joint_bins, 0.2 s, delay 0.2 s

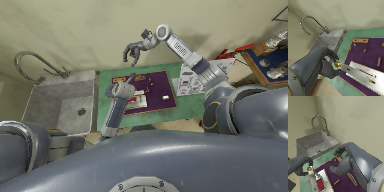R joints 32 59 -68 80 91 -65 8, 501 13 378, -41 49 -77, 77 64 0, 40, tips 15 19 124, 24 74 125, 6 75 125, -10 40 66, -21 39 60. L joints 80 -7 -117 114 -46 -107 69, 364 120 253, 1 0 -100, -64 -77 -1, 31, tips 15 -23 125, 24 -69 126, 6 -70 126, -10 -40 66, -21 -39 60. Torso joints 807. Base. Head -9 67. Camera 90 -11 823, 38 -6 -92, -15 -99 0

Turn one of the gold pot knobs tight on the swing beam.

128 128 128 128 128 128 128 107 128 128 128 128 128 128 128 128 128 128 128 128 128 128 128 128 128 128 128 128 128 129 83 128 128 128 128 128 128 128 128 128 128 128 128 128 128 128 128 128 128 128 128 128
